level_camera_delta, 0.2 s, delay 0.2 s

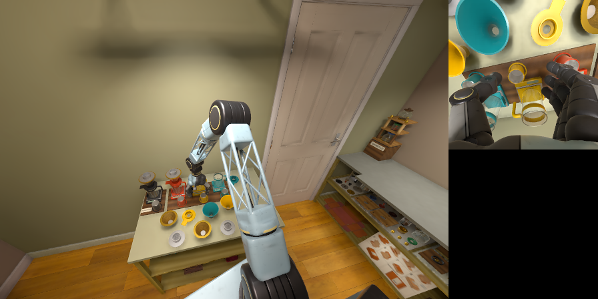R -178 851 691, -1 100 0, -100 -1 5, 88, tips 0 -56 176, 30 54 178, 0 55 178, -30 54 178. Base. Camera 1000, 0 58 82, 100 0 0

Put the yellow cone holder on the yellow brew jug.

R470518459500536500500t500500500i500500500m500500500r500500500 B500500500
